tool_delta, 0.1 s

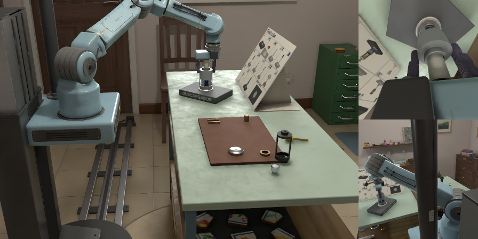R 142 492 1728, -1 100 1, -100 -1 -7, 57. Base. Camera 612, 0 39 92, 100 1 0

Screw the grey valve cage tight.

R509500502500501526492
